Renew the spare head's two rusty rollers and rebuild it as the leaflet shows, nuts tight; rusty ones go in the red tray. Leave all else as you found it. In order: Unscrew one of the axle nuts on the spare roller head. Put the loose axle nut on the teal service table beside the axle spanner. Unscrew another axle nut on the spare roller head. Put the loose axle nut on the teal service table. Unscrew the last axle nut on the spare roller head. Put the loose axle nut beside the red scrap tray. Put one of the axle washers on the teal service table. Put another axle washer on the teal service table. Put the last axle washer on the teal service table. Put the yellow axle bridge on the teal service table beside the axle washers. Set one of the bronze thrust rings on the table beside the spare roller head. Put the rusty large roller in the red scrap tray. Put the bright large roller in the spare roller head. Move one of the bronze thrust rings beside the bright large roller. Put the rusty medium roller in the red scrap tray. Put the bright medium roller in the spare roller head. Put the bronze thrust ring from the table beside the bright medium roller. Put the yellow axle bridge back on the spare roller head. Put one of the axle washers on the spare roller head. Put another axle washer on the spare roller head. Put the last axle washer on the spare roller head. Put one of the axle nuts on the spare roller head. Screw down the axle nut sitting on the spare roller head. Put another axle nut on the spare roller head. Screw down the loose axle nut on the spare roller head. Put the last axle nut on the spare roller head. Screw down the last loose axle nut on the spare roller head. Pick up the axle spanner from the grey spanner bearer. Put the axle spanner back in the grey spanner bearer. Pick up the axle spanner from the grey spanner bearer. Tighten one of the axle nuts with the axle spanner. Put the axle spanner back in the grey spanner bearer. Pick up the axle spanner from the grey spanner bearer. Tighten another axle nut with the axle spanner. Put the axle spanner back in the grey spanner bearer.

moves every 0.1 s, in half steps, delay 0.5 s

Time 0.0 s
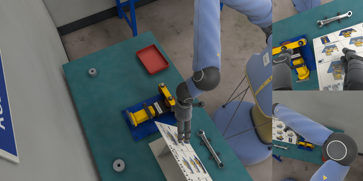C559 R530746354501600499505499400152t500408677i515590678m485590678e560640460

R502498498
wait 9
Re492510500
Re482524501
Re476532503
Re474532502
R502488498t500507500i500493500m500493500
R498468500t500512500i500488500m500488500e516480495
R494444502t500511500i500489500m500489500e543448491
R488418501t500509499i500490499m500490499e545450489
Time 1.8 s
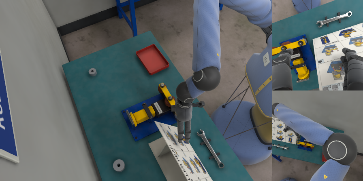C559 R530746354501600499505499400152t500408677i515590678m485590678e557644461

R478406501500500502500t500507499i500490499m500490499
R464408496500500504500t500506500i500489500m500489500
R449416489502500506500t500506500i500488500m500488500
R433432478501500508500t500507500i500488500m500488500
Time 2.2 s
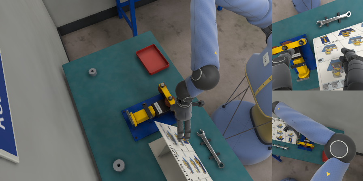C559 R529741354501600499505499400141t500417677i515581679m485581679e560640461

R422448471501500512500t500508500i500488500m500488500e530492430
R412464466501500516500t500508500i500488500m500488500e525502425
R410470466499500518500t500508500i500488500m500488500e515512425
R410474466499500516500t500509500i500488496m500488496e511524423
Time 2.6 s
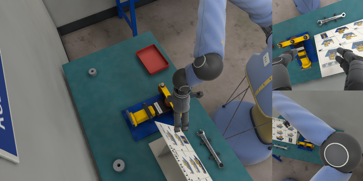C559 R522721354499600498505499400120t500426677i515569678m485569678e569632456

R420476471499500516500t500509500i500488491m500488491e505532426
R451486481t500510500i500487484m500487484e497528454
R482496493t500510500i500488486m500488486e493516484
R500498500t500511496i500489491m500489491e494506498
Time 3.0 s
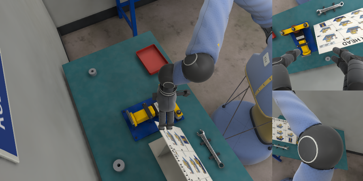C559 R504711348491600499505499400097t500435677i515554678m485554678e575631440

R504498502500500504500t500512489i500490496m500490496e496502500
Rt500512485i500494499m500494499e496504500
Rt500512486i500494500m500494500
Rt500510491i500495500m500495500
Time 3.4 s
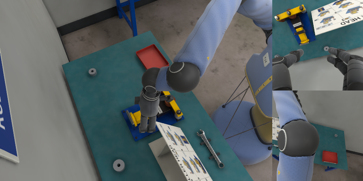C559 R489707343484599498505499400069t500446677i515537666m485537666e576636430

Rt500508496
Rt500506499
R506496500t500505500
hold
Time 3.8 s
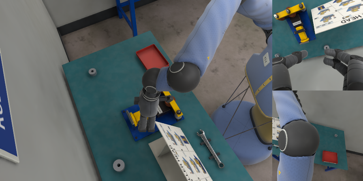C559 R489707343482598498505499400043t500462665i515527660m485527660e576635431

Rt500504499i500498499m500498499
Rt500501500i500499500m500499500
Rt500503499i500497499m500497499
Rt500501500i500501500m500501500
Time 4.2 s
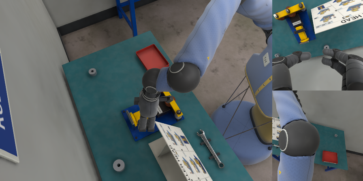C559 R489707343482598498505499400029t500471658i515523660m485523660e576635431

hold
Rt500500501e494504496
Re490500497
Re488496501
Re488492503
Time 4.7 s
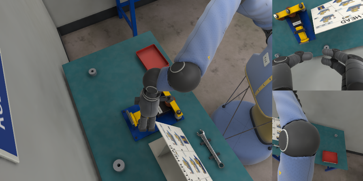C559 R490707343482598498505499400023t500476658i515521659m485521659e576635431

Re486490505
Re484488507
R504500502e482488507
Re479484509
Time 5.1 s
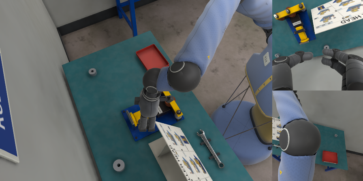C559 R490707343482598498505499400024t500476659i515522660m485522660e575634432

Re477482509
Re480482507
Re480484507
Re480484507
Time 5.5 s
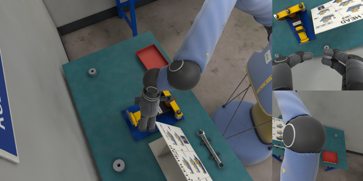C559 R490707343482598498505499400024t500476659i515522660m485522660e572630434

Re480482507
Re480482505
R504498498e480484505
Re480484505
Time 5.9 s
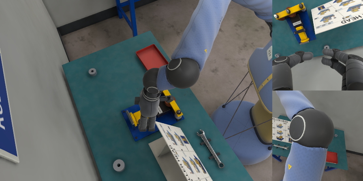C559 R490707343482598499505499400024t500476659i515522660m485522660e569625437

Re480482505
Re480482505
Re480484503
Re482484503
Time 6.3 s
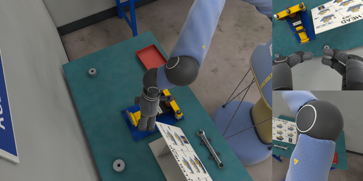C559 R490707343482598499505499400024t500476659i515522660m485522660e565620439

Re482484503
Re482484503
Re482484501
Re482484501
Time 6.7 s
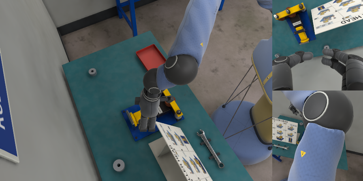C559 R490707343482598499505500400024t500476659i515522660m485522660e561615440

Re482484501
R504496500e484482501
Re486484499
Re486490499
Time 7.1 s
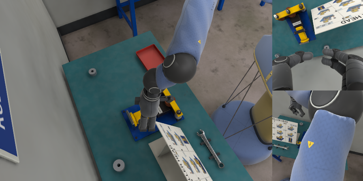C559 R490707343482598499505500400024t500476659i515522660m485522660e558610441

Re488494499
Re490494497
hold
Re494500498
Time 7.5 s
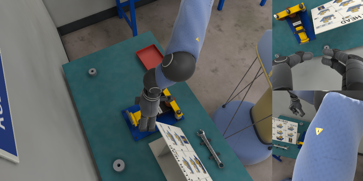C559 R490707343482598499505500400024t500476659i515522660m485522660e555605442

R504496500
R502494500e494500498
Re496504496
hold
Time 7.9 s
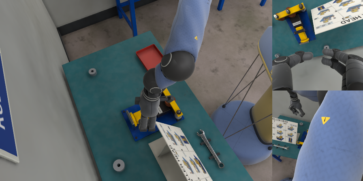C559 R490707343482598499505500400024t500476659i515522660m485522660e553602442

hold
hold
hold
R511500521
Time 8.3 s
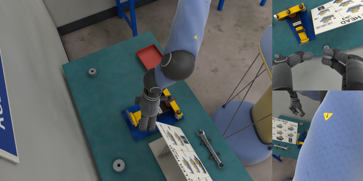C559 R490707343482598499505499400024t500476659i515522660m485522660e553601443

R519502547
R528502574
R534504590e484488595
R538506601e488486601
R538508603500500498500e492490604
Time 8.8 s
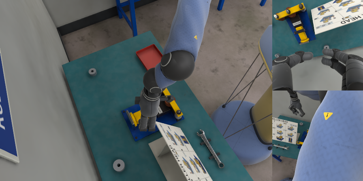C559 R490707344482598499505500400024t500476659i515522660m485522660e552601445

R538510601e494496602
R538512601500500496500e496500600
R538514599e498502596
R538518599502500494500e500506592
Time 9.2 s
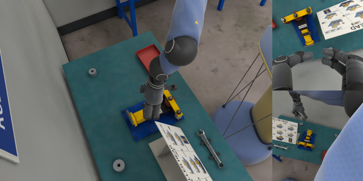C559 R496709361481598498505499400024t500476659i515522660m485522660e550597465

R538522599502500492500e502512590
R536524598502500492500e504514590
R536526596502500492500e506518591
R536528594502500492500e507522589
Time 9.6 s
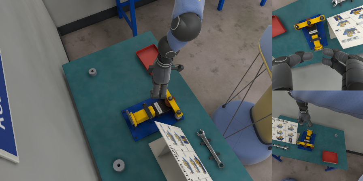C559 R504712384482598498505499400024t500476659i515522660m485522660e549596489

R536532594503502490500e509524587
R534534594501502490500e513524587
R534534592501500490500e515530587
R534532592503500490500e517530583
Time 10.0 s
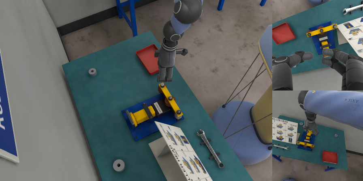C559 R512717406485599498506499400024t500476659i515522660m485522660e551598510

R534532592503500490500e521528581
R533530588502500492500e523528578
R528526572502500492500e522524565
R521518553e517520547
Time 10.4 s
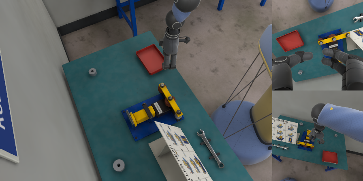C559 R519725428492600498505499400024t500476659i515522660m485522660e554603530

R512508527502500496500e508512527
Re500506506
R502498496
hold
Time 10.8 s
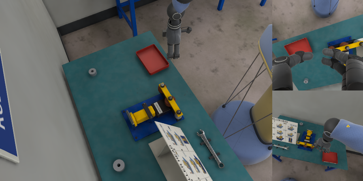C559 R526733448498600499505499400024t500476659i515522660m485522660e560608547

hold
hold
hold
R502496496
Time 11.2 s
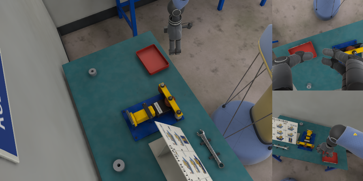C559 R528735454500600500505500400024t500476659i515522660m485522660e561609550

hold
hold
hold
B501501504
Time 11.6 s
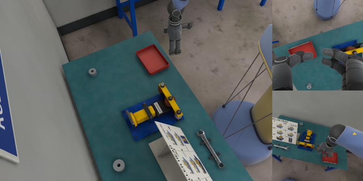C559 R528735454500600500505500400024t500476659i515522660m485522660e561609550

B504504517
R500498496 B507509534
B509513548
B511515558
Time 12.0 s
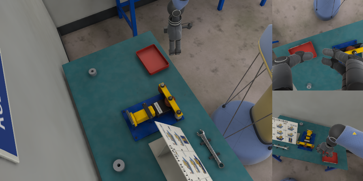C559 R528735454500600500505500400024t500476659i515522660m485522660e561609549

B512515561
B511515558
B510513550
B507509536
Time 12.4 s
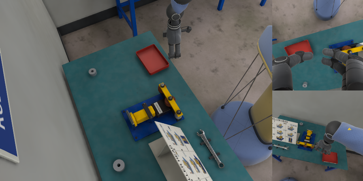C559 R525735439500600499512499401024t500476659i515522660m485522660e547609532

B504505519
hold
hold
hold
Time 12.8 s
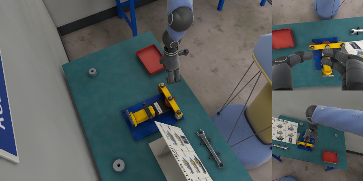C559 R520735402501600500530500405024t500476659i515523660m485523660e527609500

hold
R502498494
E491511
E475532
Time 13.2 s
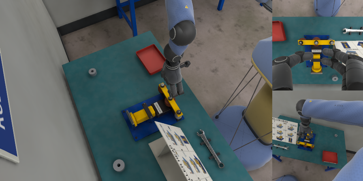C559 R521735393500600500535500406024t500476659i515523660m485523660e523609494

E460552
E457555
E470538
hold
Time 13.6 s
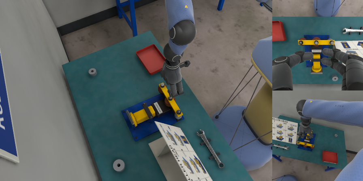C559 R520735392500600500534500406024t500476659i515523660m485523660e523609494

hold
hold
hold
hold
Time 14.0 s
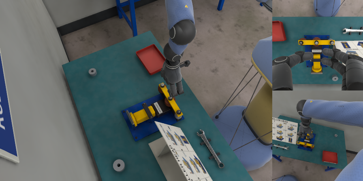C559 R520735393500600500534500406024t500476659i515523660m485523660e523609494

hold
R511494484500512500500
R520490469500526500500
R523492461500552500500
R523496461500576500500e489510470
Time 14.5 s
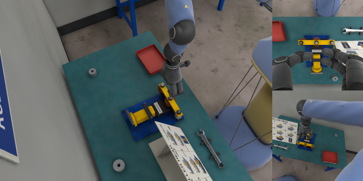C559 R520735393500600500534500406024t500476659i515523660m485523660e523609494

R525502464500586500500e489510468
R525506462500586500500e486518467
R522528465500574500500e478534466
R520558467500560500500e472548461
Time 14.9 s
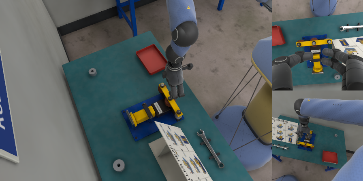C559 R523733387500600500513500401024t500476659i515523660m485523660e522610489

R515580474500538500500e470560464
R511590484e473560471
R510578492
R509558495
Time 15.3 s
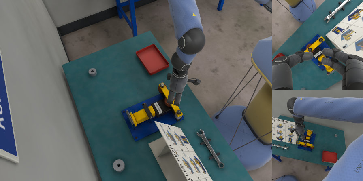C559 R528737380501600501452501412024t500476659i515523660m485523660e519613480

R507532497
hold
hold
hold
